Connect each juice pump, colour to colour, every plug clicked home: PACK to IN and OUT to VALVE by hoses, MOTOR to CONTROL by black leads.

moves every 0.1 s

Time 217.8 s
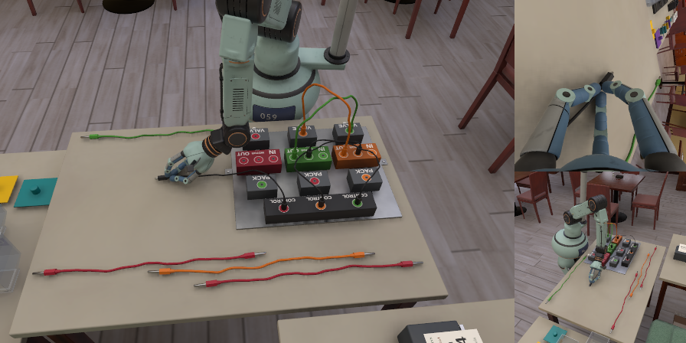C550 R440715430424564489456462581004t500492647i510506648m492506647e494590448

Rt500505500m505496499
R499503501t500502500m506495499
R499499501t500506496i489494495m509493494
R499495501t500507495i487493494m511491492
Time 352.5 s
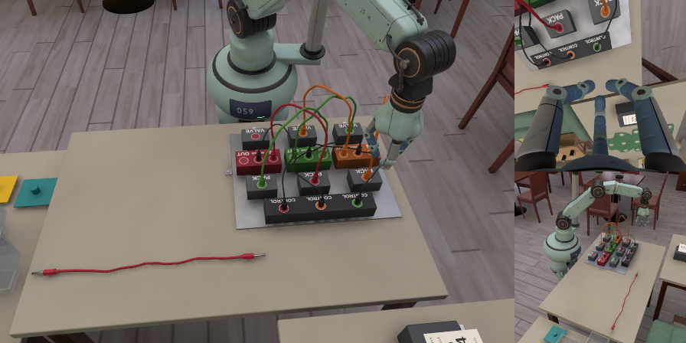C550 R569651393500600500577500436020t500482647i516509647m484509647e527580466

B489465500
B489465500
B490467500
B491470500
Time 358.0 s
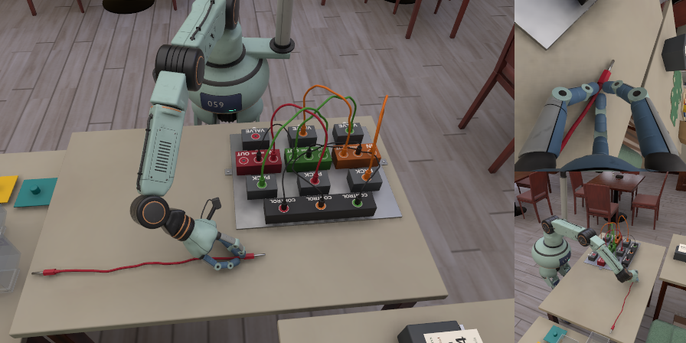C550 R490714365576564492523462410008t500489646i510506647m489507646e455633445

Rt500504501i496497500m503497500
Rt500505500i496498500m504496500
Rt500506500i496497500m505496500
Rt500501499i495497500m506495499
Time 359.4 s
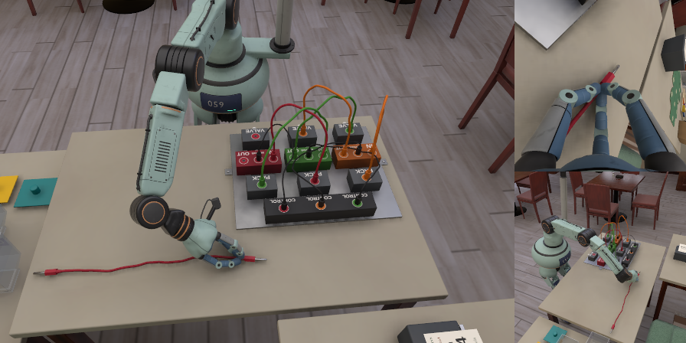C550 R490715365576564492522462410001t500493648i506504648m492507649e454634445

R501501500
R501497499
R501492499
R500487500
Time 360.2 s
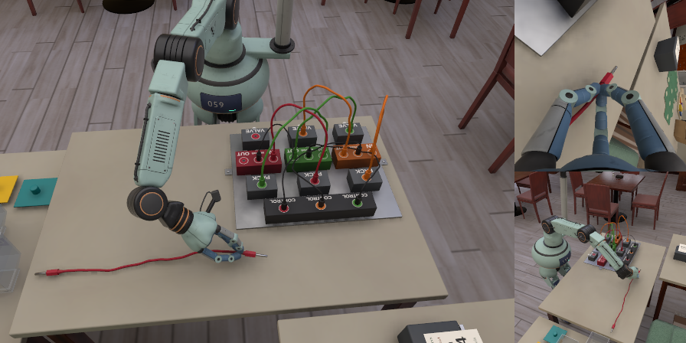C550 R490706365576565492523462410000t500493648i504503647m491507649e455627446

hold
hold
R496484507500500505500
R491468514500499510500
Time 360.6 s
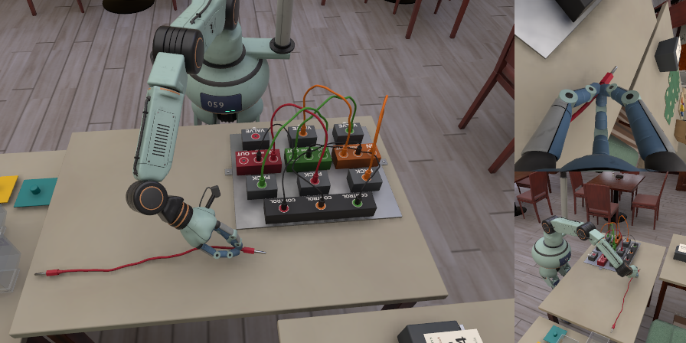C550 R489702367573568492524463410000t500493648i504503647m491507649e455622447

R489460522500498514500
R487464529500498516500
R486468536500498517500
R485473541501498518500
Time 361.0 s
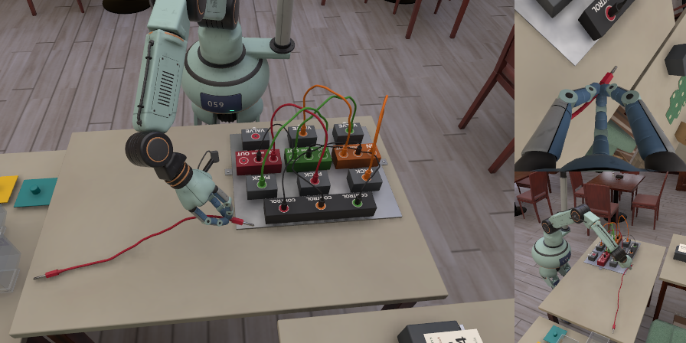C550 R482688381555583493534469411000t500493648i503503647m491507649e458595457

R485476544501497518500
R485478545501497518500
R486481545501498518500
R487482545502498518500
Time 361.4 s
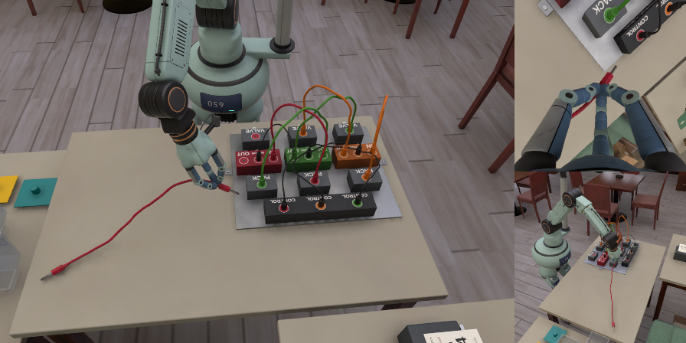C550 R476680398535594494543478412000t500493648i503503647m491507649e463574474

R491483547502498518500
R494485549501498518500
R497488550501498518500
R499489550501498518500
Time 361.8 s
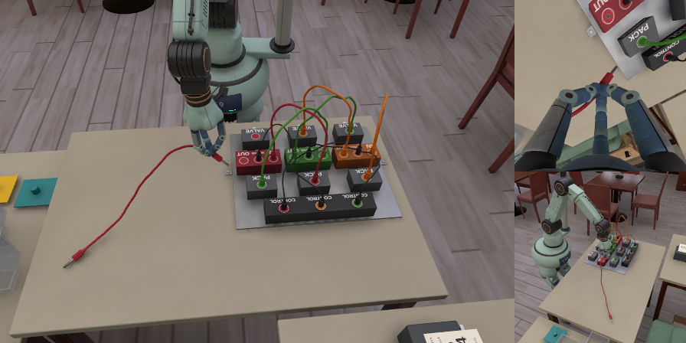C550 R472673422506600495550492414000t500493648i503503647m491507649e468560492

R501490550501498518500
R502491550501498518500
R508492550501498518500
R515494549502498518500
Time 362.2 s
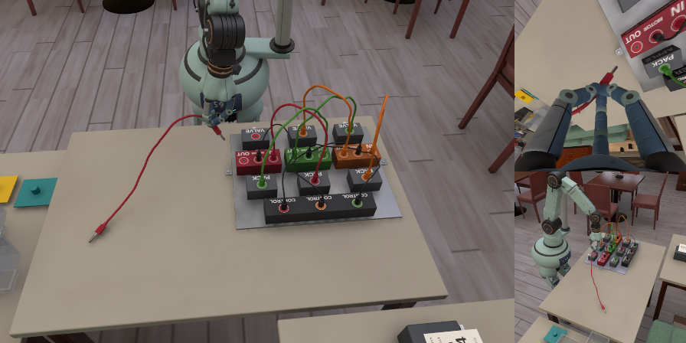C550 R473670444480598495553506415000t500493648i503503647m491507649e472553510

R524496546502498518500
R530499541501498517500
R536503535500499517500
R541508530501499517500
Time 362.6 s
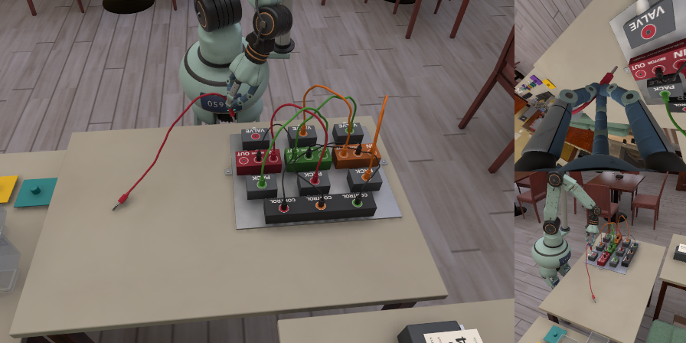C550 R485670461455589494551520417000t500493648i503503647m491507649e476551514

R544517519501498517500
R543525508501498517500
R533528502501499512500
R521527500500500507500
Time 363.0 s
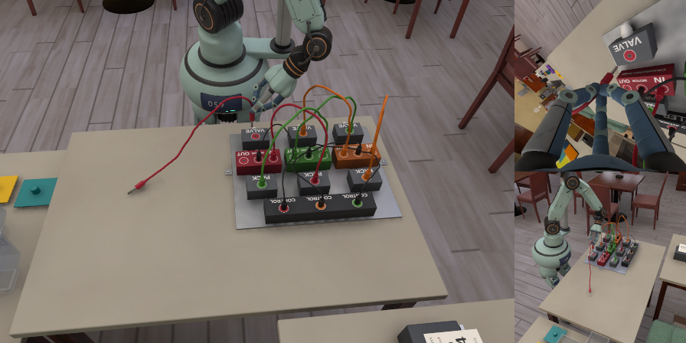C550 R500678465438578493548531418000t500493648i503503647m491507649e496560501

R509521500
R504515500
R501507499
hold
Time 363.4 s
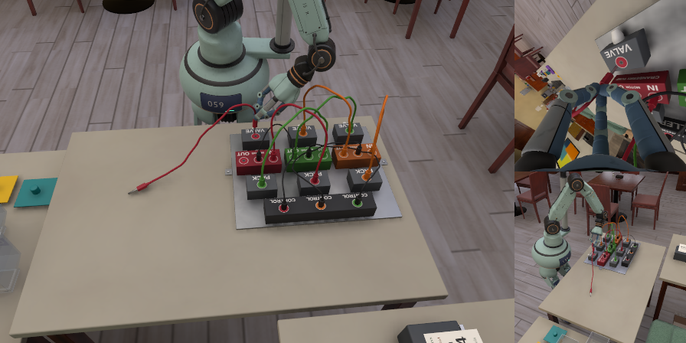C550 R502685465436577493547532418000t500493648i503503647m491507649e503565496

R500500500
hold
hold
hold
hold
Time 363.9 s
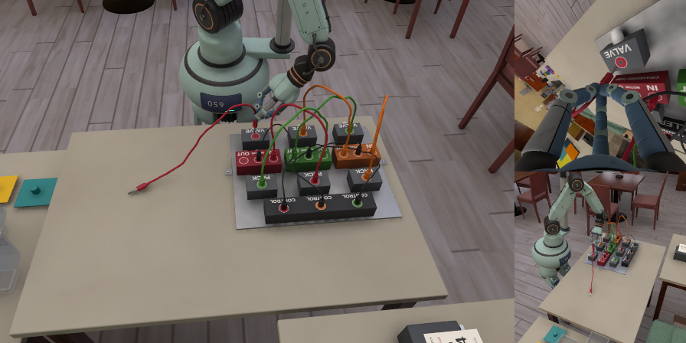C550 R503685465437577493547531418000t500493648i503503647m491507649e503565496

R502503500
R503505500
R502505500
R500505500
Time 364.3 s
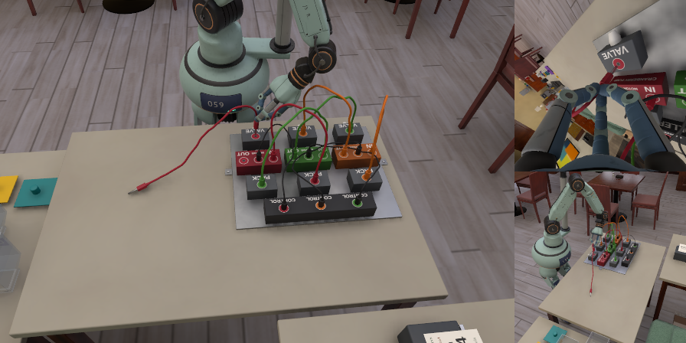C550 R503686465437577493547531418000t500493648i503503647m491507649e504566495

R500504500
R500504500
R500503500
R500503500
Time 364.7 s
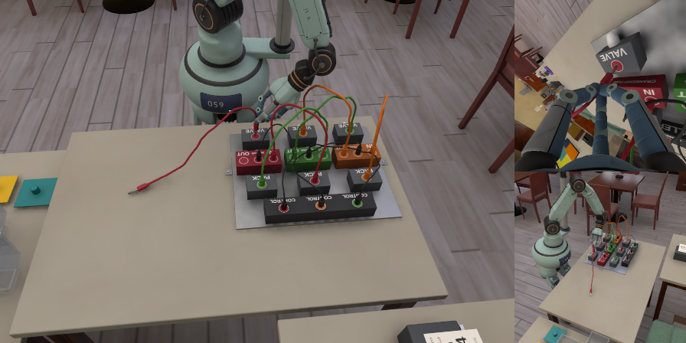C550 R503688465437577493547532418000t500493648i503503647m491507649e505567494

R500504501
R500505500
R500505500
R500505500
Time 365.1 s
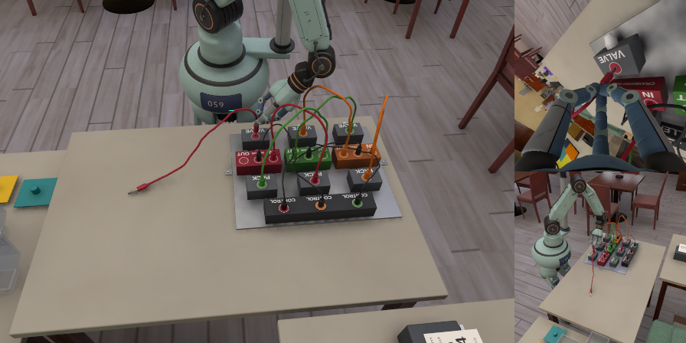C550 R503690465437577493547531418000t500493648i503503647m491507649e506568493

hold
R500502500
hold
R500501500
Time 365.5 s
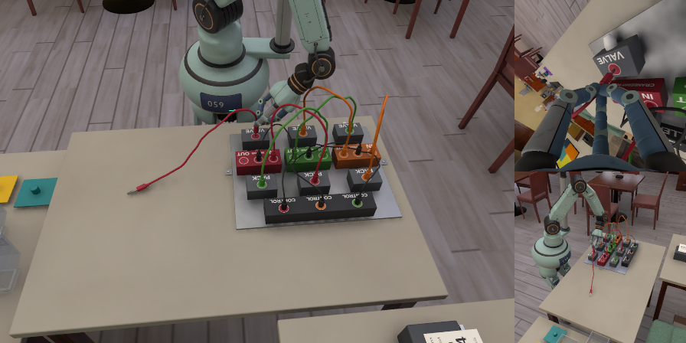C550 R503691465437577493547531418000t500493648i503503646m491507649e506568493

hold
hold
hold
hold
